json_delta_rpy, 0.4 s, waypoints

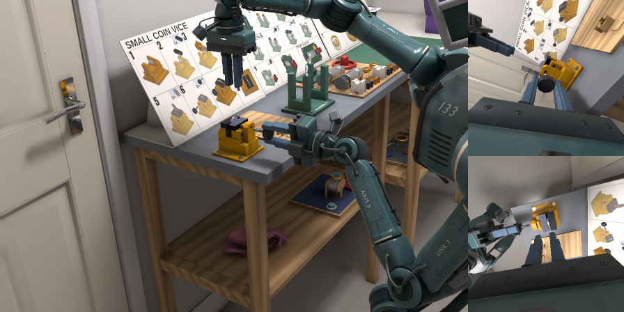R 557 -172 187, 0 1 -100, 85 -52 -1, 16. L 475 -119 75, 86 -51 0, -10 -16 -98, 30. Base. Camera 404 1112 621, 11 -89 -44, -99 -10 -6

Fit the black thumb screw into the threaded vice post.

{"right": {"rotation": {"roll": 0.0, "pitch": 0.1, "yaw": 0.0}}, "left": {"position": {"x": 3.0, "y": -3.8, "z": 1.9}, "rotation": {"roll": 0.1, "pitch": -0.4, "yaw": -0.5}, "grip": 0.18}}
